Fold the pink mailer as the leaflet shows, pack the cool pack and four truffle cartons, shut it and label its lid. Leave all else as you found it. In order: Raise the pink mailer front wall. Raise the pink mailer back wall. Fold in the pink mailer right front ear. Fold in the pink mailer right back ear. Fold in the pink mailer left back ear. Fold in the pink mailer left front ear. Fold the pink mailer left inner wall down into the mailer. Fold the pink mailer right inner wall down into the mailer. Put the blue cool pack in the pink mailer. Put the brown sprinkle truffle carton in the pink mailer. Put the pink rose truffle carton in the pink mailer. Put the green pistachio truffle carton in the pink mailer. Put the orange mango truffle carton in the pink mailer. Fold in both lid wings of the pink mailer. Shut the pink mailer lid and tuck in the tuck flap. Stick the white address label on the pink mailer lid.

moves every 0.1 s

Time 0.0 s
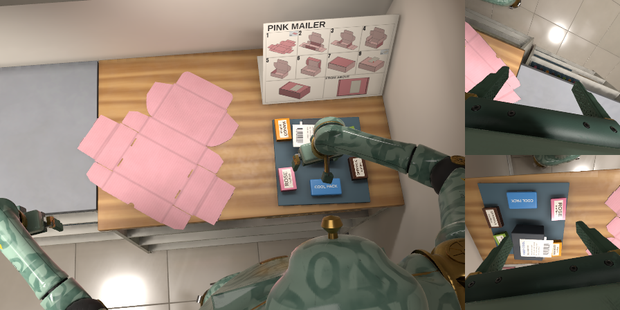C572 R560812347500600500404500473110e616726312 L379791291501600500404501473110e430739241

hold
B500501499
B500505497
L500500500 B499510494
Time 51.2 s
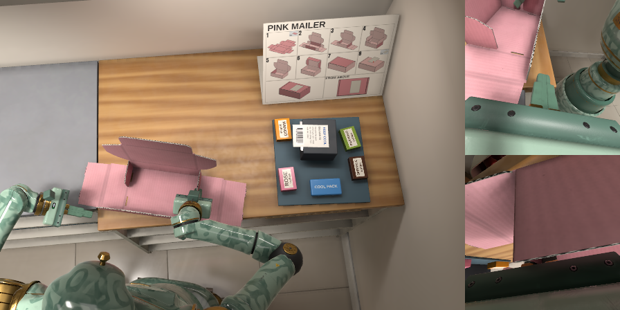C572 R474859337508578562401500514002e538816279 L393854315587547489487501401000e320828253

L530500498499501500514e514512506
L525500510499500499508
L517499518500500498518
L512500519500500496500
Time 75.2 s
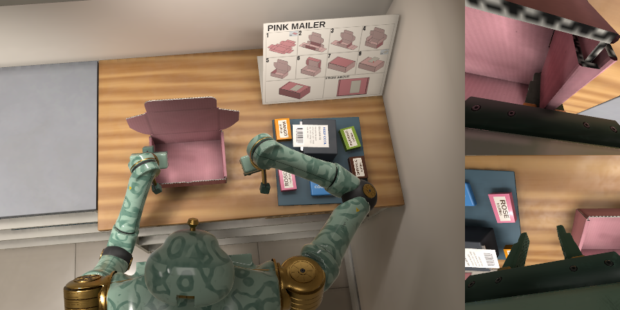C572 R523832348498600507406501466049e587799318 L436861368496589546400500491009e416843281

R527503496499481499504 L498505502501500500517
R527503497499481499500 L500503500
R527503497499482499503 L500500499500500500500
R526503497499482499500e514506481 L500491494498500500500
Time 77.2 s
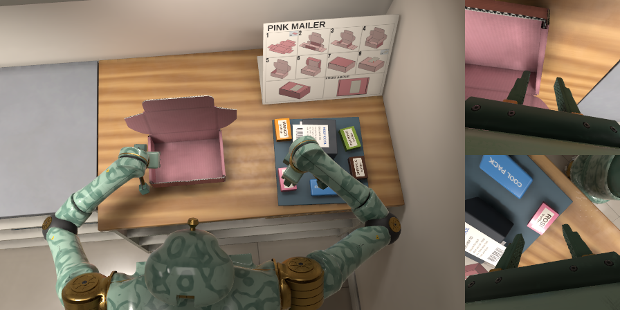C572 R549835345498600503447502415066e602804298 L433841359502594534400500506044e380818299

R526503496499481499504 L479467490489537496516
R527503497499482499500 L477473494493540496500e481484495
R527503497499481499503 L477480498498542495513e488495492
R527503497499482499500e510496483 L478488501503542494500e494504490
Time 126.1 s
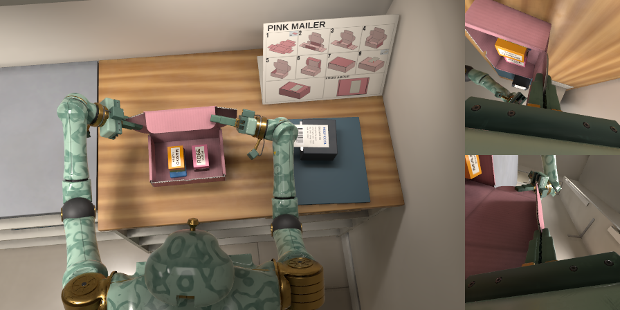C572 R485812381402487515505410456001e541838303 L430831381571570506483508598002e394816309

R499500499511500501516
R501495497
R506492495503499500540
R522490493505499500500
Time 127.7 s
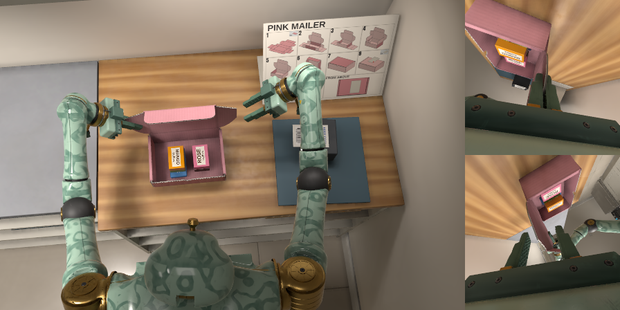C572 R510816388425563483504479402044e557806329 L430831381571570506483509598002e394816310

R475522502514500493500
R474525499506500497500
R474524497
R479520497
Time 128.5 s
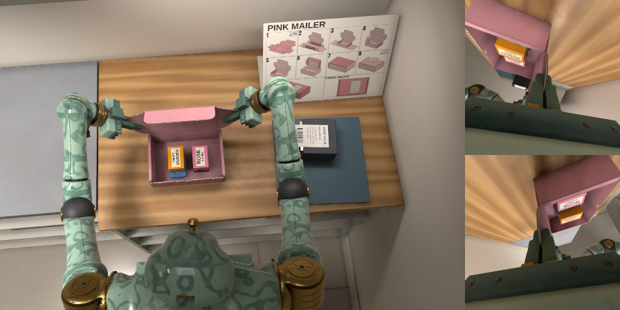C572 R495830388429570491503491400002e545817325 L430831381571570506483509598002e394816310

hold
hold
hold
R499499498500506500500 L501499498501494500500
R499499496500513499500e499517487 L501499497501487500500
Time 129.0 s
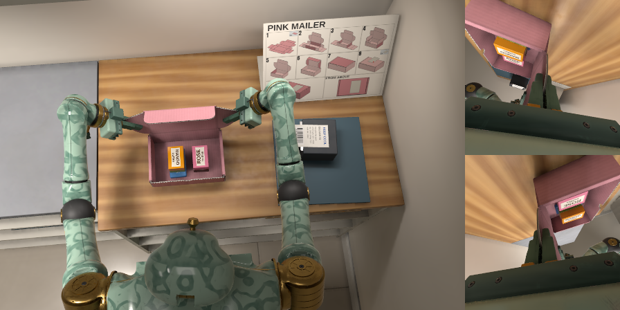C572 R495830388429570494500491400002e545818324 L430831381571570508480509598002e394817309

R498499494500523498500e498527478 L503499495500476501500e501527477
R498499493500532497500e497531471 L504499493500468502500e504531471
R497499492500536497500e494530470 L505499492500464503500e506530470
R496499492499537497500e488525472 L506499493500463503500e510525474
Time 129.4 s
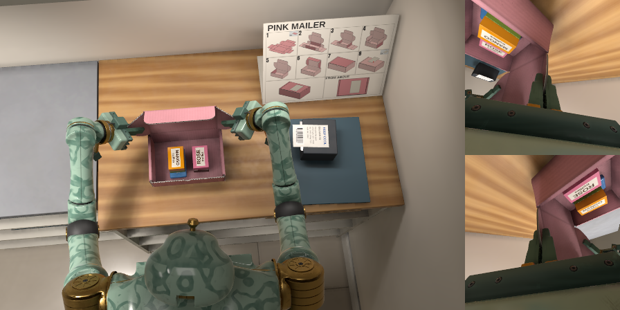C572 R495830385437572528453493412002e544830313 L432830379556573540437507577002e395828298

R495500493499538497500e483520475 L506499494500462503500e515521480
R494500494499538496500e477515478 L507499495500462503500e521517485
R494500494499538496500e472510482 L507499496500462503500e527514492
R493500495499538496500 L508499497500463504500e534511497
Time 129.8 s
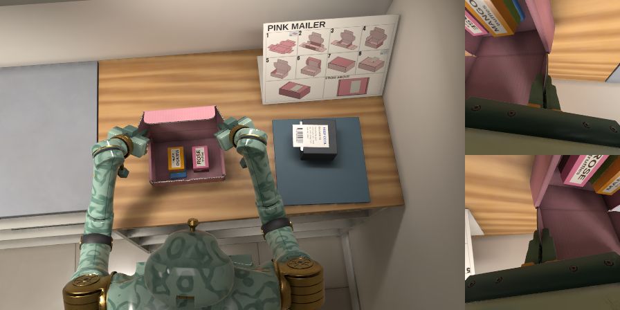C572 R492830382464574557413496450002e535837303 L434830377523575562405504531002e403836291

R493500497499538496500 L508500498500463504500
R494500497501536497500 L507500498501464503500
R495502494506531499500 L506501495507469502500
R497503491514523501500 L505503492515477502500
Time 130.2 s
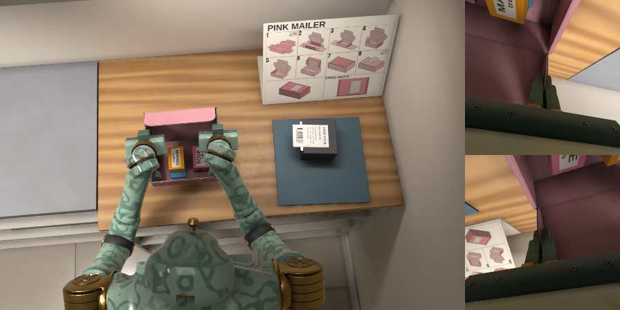C572 R490830381495572569400500493002e522838298 L437830376492573568401500488002e418839290

R500506487523513502500e536518479 L503506487524487502500e469513470
R503509484530505503500e560519477 L501509484531495503500e446510462
R504512483534501503500e567514476 L500512483535499504500e441505459
R503513484535500503500e557507478 L500513484535499504500e454500463
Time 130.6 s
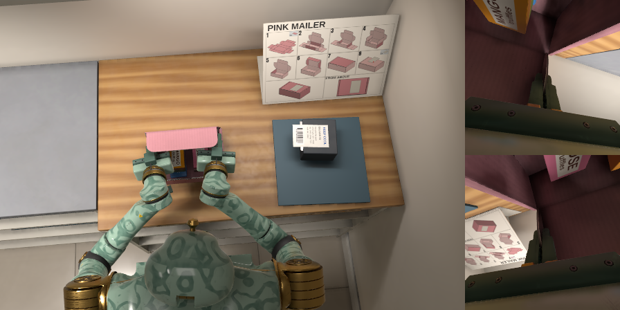C572 R490833375501540592400495503002e542845289 L438834370481540590403506477002e401843276

R502512488528500502500e538502484 L500512488528499504500e471499474
R502509492519500501500e521500491 L500509492519500503500
R501504496509500501500 L499505496510500502500
R501502498503500500500
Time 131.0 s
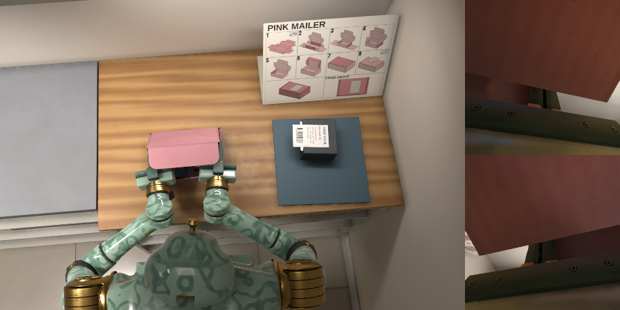C572 R490837372500511599400492501002e553845284 L439837367481511598402508480002e393842269

hold
L499501500500499500500
R500499499500501501520
R500499499
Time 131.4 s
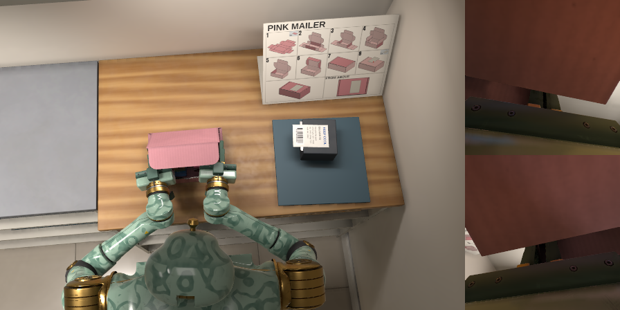C572 R490837372500511599400492501010e553845284 L439838367481511598402508480002e393842269

hold
L500499499
R500500499
R500499493
R500497484
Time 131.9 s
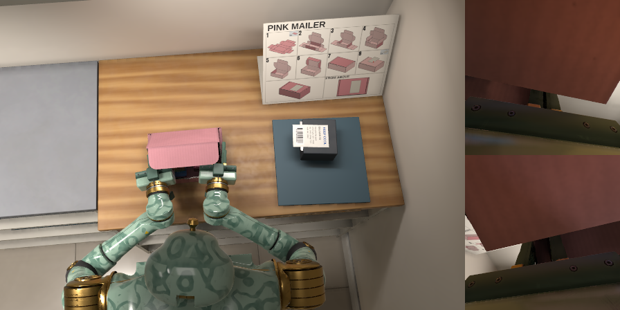C572 R490837370500511599400491501022e553845283 L438838367480511597402508479002e393843268

R499496469
R499494457e504505474
R499495459
R501496471
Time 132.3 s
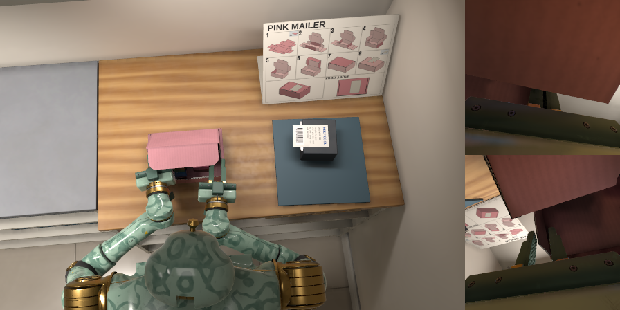C572 R490835355500511599400491501022e555847274 L438837367481511597402509480002e393842268

R507498486
R516498497500500499500
R529498503500499499500
R539497507498497499500e543487503
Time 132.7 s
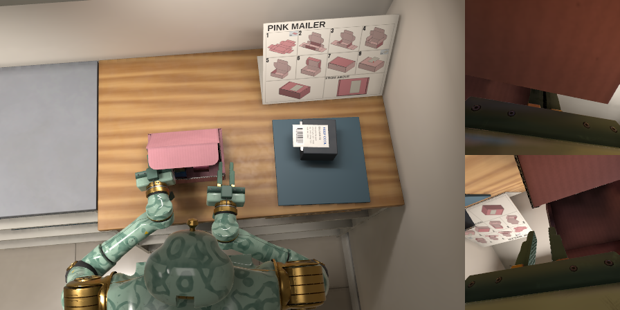C572 R499834353499511599400492500022e561846271 L438838367481511597402509480002e393842268

R536496516493490495500e553478516
R526494526489482490500e556468531
R516491533485476487500e556455545
R510489533482473486505e552443552
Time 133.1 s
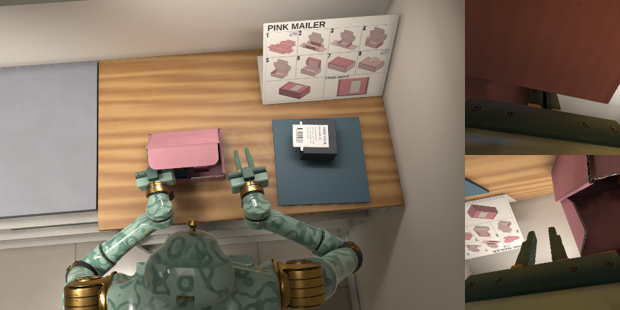C572 R509831365476530592404504474023e584834282 L438838367481512597402509480002e393843268

R504485526481471485500
R500481517481470484504
R497478509480470484500
R496475505480470484509
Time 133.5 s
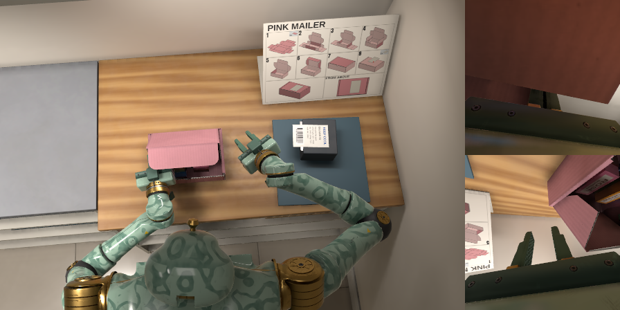C572 R509824371453560565425512435040e597808302 L438838367481511597402509480002e393842268

R492474501479469484500
R488474497479468484510
R481476489479467484500
R475478482480468484512
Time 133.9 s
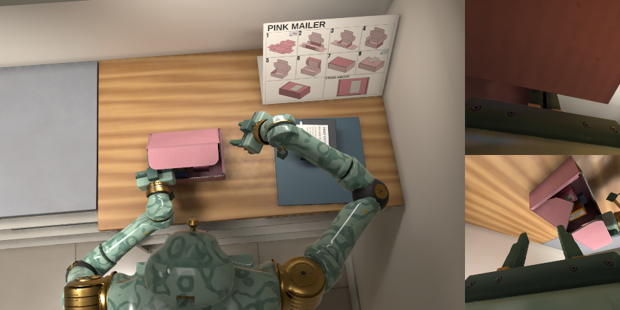C572 R503813369450584521463501407062e591790318 L439838367481511597402509480002e393843268

R471480479480469484500
R468483481481471484511
R459491486484474486500
R452500490487479488506
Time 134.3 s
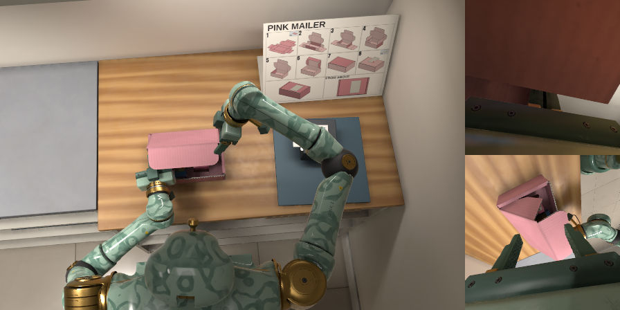C572 R488808362467593482500481402079e569777334 L439838367481511597402508480002e393842268

R454511491491485491500
R463518492495491495500
R475522492498496498500
R485522493501499500493
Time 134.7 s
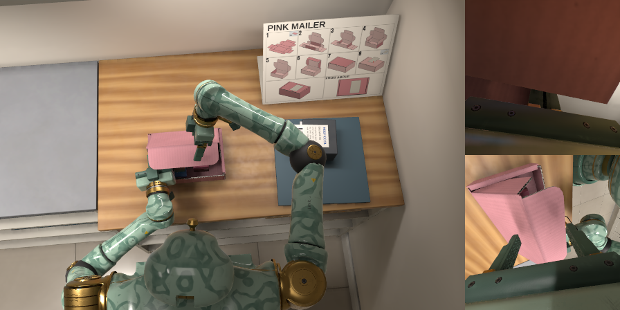C572 R475814359477593472510473404079e549776339 L438838367481511597402508480002e393843268

R493517495503500500500
R498510497
R500504498
hold
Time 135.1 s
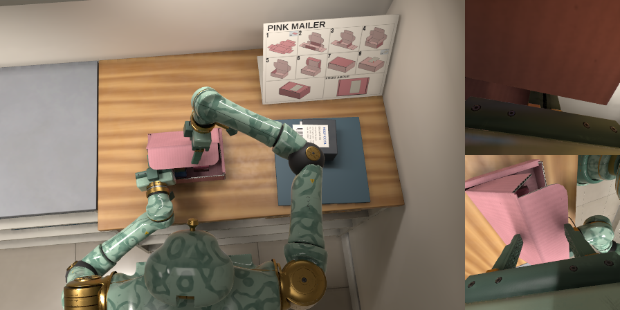C572 R473819358477594475510476403072e549780339 L438838367480511597402509480002e393843268

R501502499
R501502499500500500500
hold
hold
L500499500500500500520
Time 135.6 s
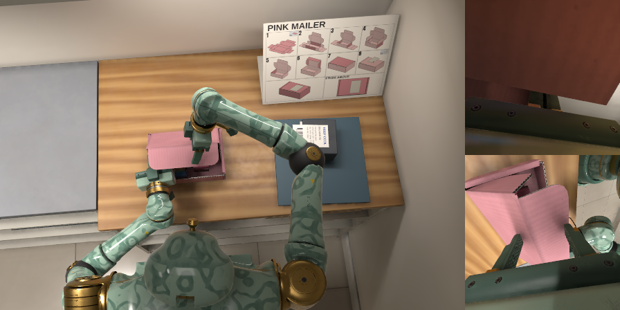C572 R473819358477594475510477403072e549780339 L438838367481511597402508480002e393843268

hold
hold
hold
L501500499
L502499493
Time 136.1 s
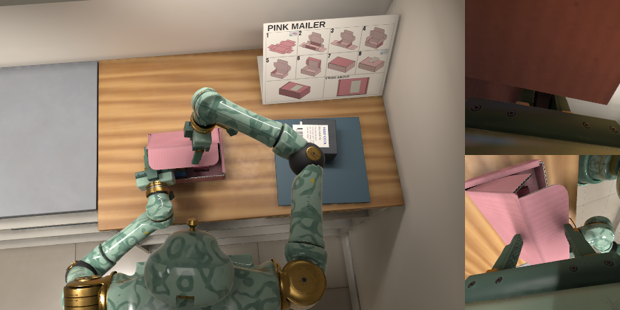C572 R473819358477594475510477403072e549780339 L438837367481511598402509480022e393842268

L504498484
L507496469
L509495458
L507495461e501504476
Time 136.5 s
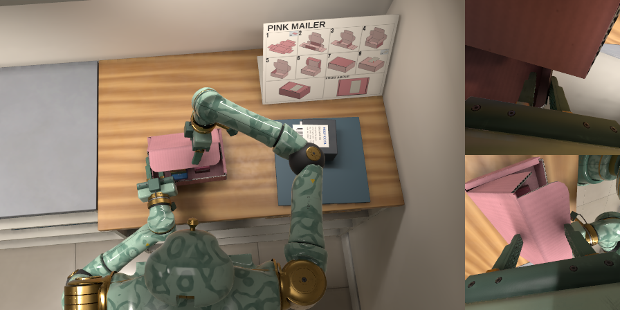C572 R473819358477594475510476403072e549780339 L440837358481511598402508480022e394844260

L504496472e499501484
L494498484e492498489
R500500500501500500500 L482498493e482493492
R500504498507500501500 L467498498499501501500e466485492
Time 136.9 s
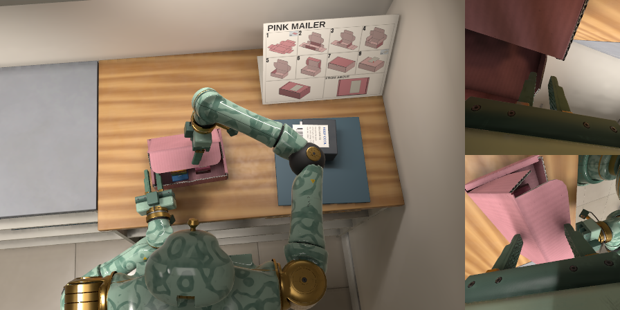C572 R473819358477594475510477403072e549780339 L439835347481511597402508480022e390843255

R500508497516500502495e514513496 L458497501498504502504e451474493
R501515495528500502500e522521493 L458496511494513506500e435457504
R501519494537500503489e525526490 L463494523489522511500e426437517
R501523495540500504500 L468493531485528514500e429419525
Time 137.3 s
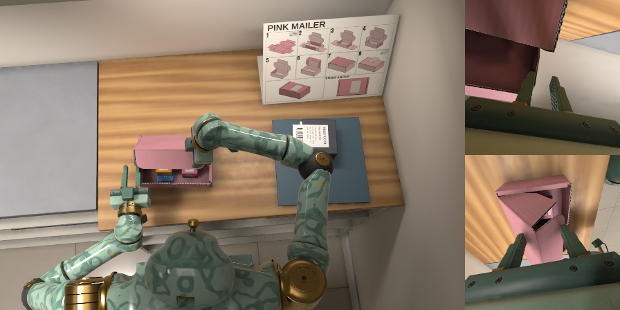C572 R473823356474596503510506401060e557787336 L425834350494517598400502493027e365826256

R502524495539500504493 L472492531483530516508
R502524494533500503500 L478492523483529515500
R503524493526500501500 L481491515485526514500
R505528493516499498490 L479491512488522513515
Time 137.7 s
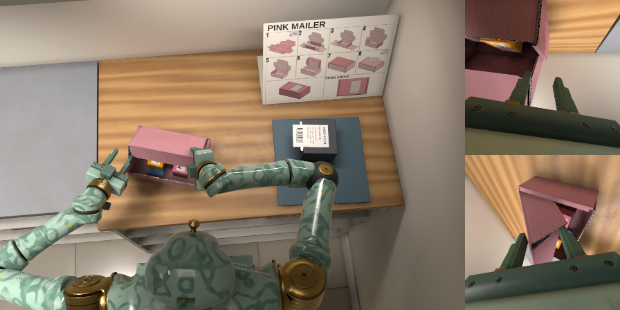C572 R472829354467579551505556417054e561799331 L419833359530541586409487538039e348797265

R506529494501498496500 L476491513490519512500
R506529494488497494500 L479490512491518512500
R501501502500500499500 L500501499504493497500
R502500501503500497492
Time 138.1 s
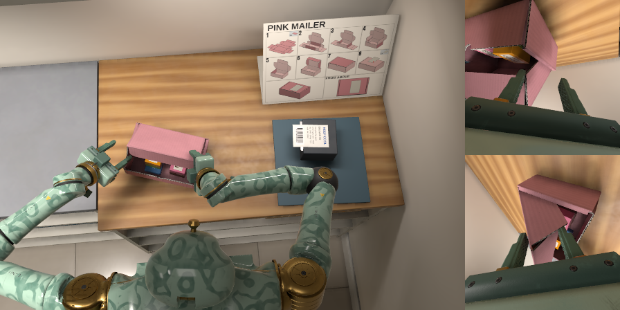C572 R471830353463571560498564424051e562803329 L417832362545557569424484563055e346788269

R503501501
hold
hold
L499499498
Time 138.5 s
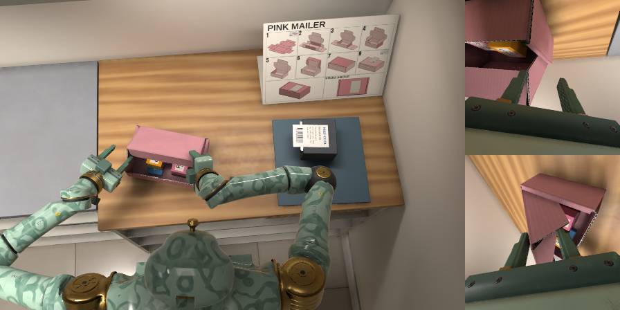C572 R471830354465571561501566425045e561803330 L417832360540550577416486553054e346791266

L499498493500500501500
L499496487500501502500
L499493483500504504500
L497487481499511510500
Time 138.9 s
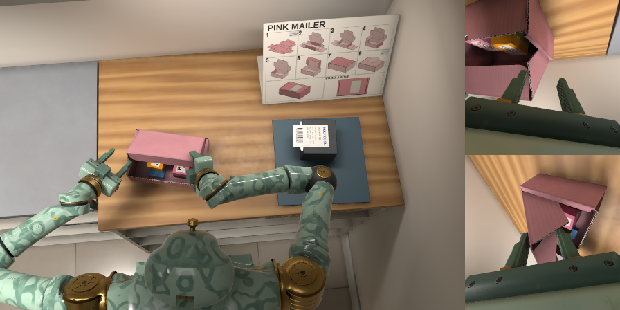C572 R471830354465571561502566424044e561803330 L417831357540550576417484554053e345788263

L497482482497519518506
L501479486497525524500
L509478489497530526500
L518480493496532527500
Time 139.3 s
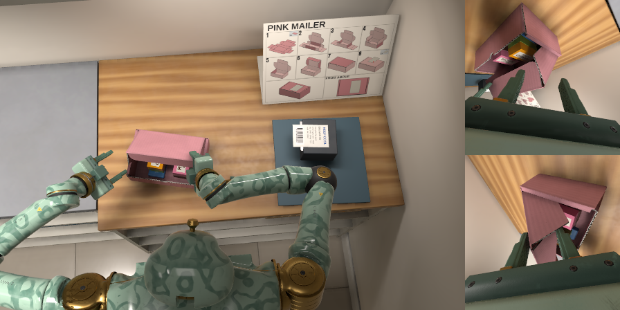C572 R471830354465571561502566424044e561803330 L417823350545566560448465578059e344780263

L525483498496531527504
L534489505497530526500
L540495511497527525505
L537500513498521520500
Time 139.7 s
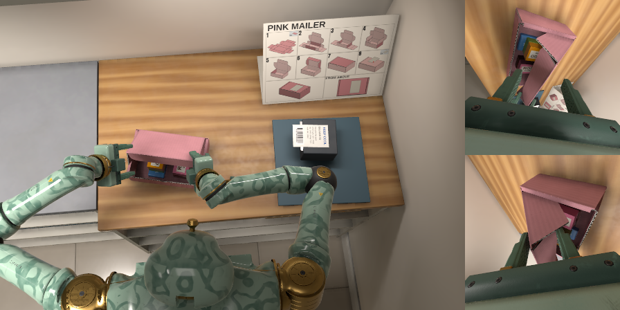C572 R471830354465571561502566424044e561803330 L430818351537585538499459591068e352781287

L528503511499514513500
R501501500 L515503506499507506500
hold
hold
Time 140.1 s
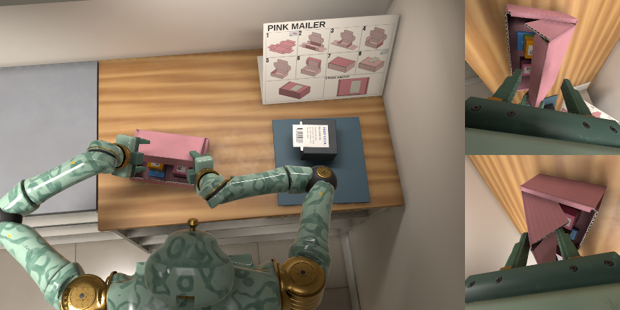C572 R472830354465571561502565424044e562803330 L437819354531589532516462591068e359781298

hold
L502503500501499500500
L505507500502498500497
L509513499502497500507
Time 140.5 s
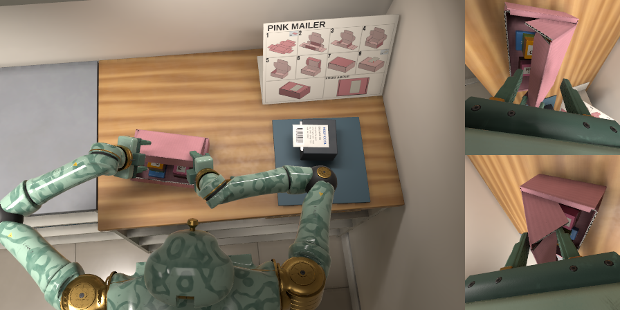C572 R472830354465571561502565424044e562803330 L439821354531589534514460591065e360782299

L511517499503497499495
L509517501505497499500
L506515503505498499488
L503510503504499500500
